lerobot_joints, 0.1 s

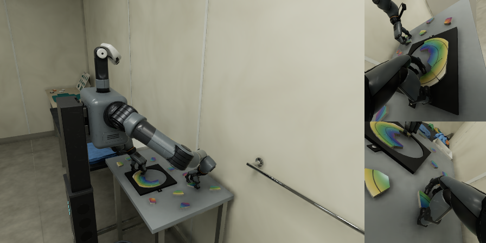R joints 38 56 -64 89 102 -48 -71, 494 -188 1, 0 0 -100, -1 100 0, 21, tips 17 20 108, 26 72 109, 6 43 74, -13 40 66. L joints -20 49 -56 130 -2 -41 14, 256 72 14, 0 0 -100, -62 78 0, 20, tips 16 -21 108, 26 -70 110, 6 -45 63, -14 -43 56. Torso joints 805. Base. Camera -241 -1179 854, 51 79 -34, 85 -53 4
{"right_j1.pos": 37.5, "right_j2.pos": 55.9, "right_j3.pos": -64.1, "right_j4.pos": 89.2, "right_j5.pos": 102.4, "right_j6.pos": -48.0, "right_j7.pos": -70.7, "right_grip.pos": 22, "right_thumb_x.pos": 17.4, "right_thumb_y.pos": 19.5, "right_thumb_z.pos": 108.0, "right_index_x.pos": 26.2, "right_index_y.pos": 71.7, "right_index_z.pos": 109.4, "right_middle_x.pos": 5.6, "right_middle_y.pos": 43.3, "right_middle_z.pos": 74.3, "right_ring_x.pos": -13.1, "right_ring_y.pos": 40.3, "right_ring_z.pos": 66.4, "left_j1.pos": -20.3, "left_j2.pos": 48.8, "left_j3.pos": -56.3, "left_j4.pos": 129.9, "left_j5.pos": -1.5, "left_j6.pos": -41.4, "left_j7.pos": 14.2, "left_grip.pos": 21, "left_thumb_x.pos": 16.1, "left_thumb_y.pos": -21.4, "left_thumb_z.pos": 108.5, "left_index_x.pos": 26.1, "left_index_y.pos": -70.0, "left_index_z.pos": 109.7, "left_middle_x.pos": 5.6, "left_middle_y.pos": -45.3, "left_middle_z.pos": 63.1, "left_ring_x.pos": -13.6, "left_ring_y.pos": -43.0, "left_ring_z.pos": 56.4, "t1.pos": 804.7, "forward.pos": 0.0, "left.pos": 0.0, "turn_left.pos": 0.0}

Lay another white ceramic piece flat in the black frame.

{"right_j1.pos": 37.5, "right_j2.pos": 55.9, "right_j3.pos": -64.1, "right_j4.pos": 89.2, "right_j5.pos": 102.4, "right_j6.pos": -48.0, "right_j7.pos": -70.7, "right_grip.pos": 19, "right_thumb_x.pos": 17.4, "right_thumb_y.pos": 21.8, "right_thumb_z.pos": 108.0, "right_index_x.pos": 26.3, "right_index_y.pos": 67.8, "right_index_z.pos": 109.3, "right_middle_x.pos": 5.6, "right_middle_y.pos": 43.3, "right_middle_z.pos": 74.4, "right_ring_x.pos": -13.3, "right_ring_y.pos": 40.4, "right_ring_z.pos": 65.6, "left_j1.pos": -20.3, "left_j2.pos": 48.8, "left_j3.pos": -56.4, "left_j4.pos": 129.8, "left_j5.pos": -1.5, "left_j6.pos": -41.5, "left_j7.pos": 14.2, "left_grip.pos": 25, "left_thumb_x.pos": 16.0, "left_thumb_y.pos": -17.8, "left_thumb_z.pos": 108.5, "left_index_x.pos": 26.1, "left_index_y.pos": -73.7, "left_index_z.pos": 109.8, "left_middle_x.pos": 5.6, "left_middle_y.pos": -45.3, "left_middle_z.pos": 63.5, "left_ring_x.pos": -13.5, "left_ring_y.pos": -43.0, "left_ring_z.pos": 56.8, "t1.pos": 804.6, "forward.pos": 0.0, "left.pos": 0.0, "turn_left.pos": 0.0}
